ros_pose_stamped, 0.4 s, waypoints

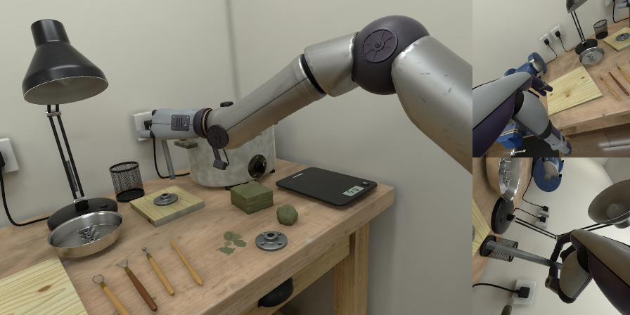R 801 -30 1082, 98 -8 -20, 13 95 27, 0, tips 16 42 112, 24 63 112, 5 32 78, -11 28 71. L 352 324 1143, 0 0 -100, -93 -37 0, 106, tips 17 12 136, 28 -115 137, 5 -116 138, -18 -116 134. Camera 58 182 1229, 83 -47 -30, -51 -85 -10
right_pose: {position: {x: 0.8012, y: -0.0300, z: 1.0823}, orientation: {x: 0.137, y: 0.764, z: 0.062, w: 0.628}}
right_gripper: {position: 0.0000}
right_thumb: {thumb_x: 0.0164, thumb_y: 0.0415, thumb_z: 0.1125}
right_index: {index_x: 0.0243, index_y: 0.0634, index_z: 0.1120}
right_middle: {middle_x: 0.0055, middle_y: 0.0317, middle_z: 0.0785}
right_ring: {ring_x: -0.0110, ring_y: 0.0276, ring_z: 0.0706}
left_pose: {position: {x: 0.3523, y: 0.3242, z: 1.1427}, orientation: {x: 0.829, y: -0.559, z: 0.000, w: 0.001}}
left_gripper: {position: 0.1056}
left_thumb: {thumb_x: 0.0166, thumb_y: 0.0121, thumb_z: 0.1358}
left_index: {index_x: 0.0284, index_y: -0.1149, index_z: 0.1373}
left_middle: {middle_x: 0.0055, middle_y: -0.1156, middle_z: 0.1378}
left_ring: {ring_x: -0.0176, ring_y: -0.1160, ring_z: 0.1338}

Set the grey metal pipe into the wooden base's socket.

right_pose: {position: {x: 0.8083, y: -0.0222, z: 1.0819}, orientation: {x: 0.112, y: 0.755, z: 0.062, w: 0.643}}
right_gripper: {position: 0.0010}
right_thumb: {thumb_x: 0.0195, thumb_y: 0.0545, thumb_z: 0.1034}
right_index: {index_x: 0.0233, index_y: 0.0545, index_z: 0.1069}
right_middle: {middle_x: 0.0055, middle_y: 0.0317, middle_z: 0.0788}
right_ring: {ring_x: -0.0109, ring_y: 0.0278, ring_z: 0.0710}
left_pose: {position: {x: 0.3522, y: 0.3242, z: 1.1427}, orientation: {x: 0.829, y: -0.559, z: 0.000, w: 0.002}}
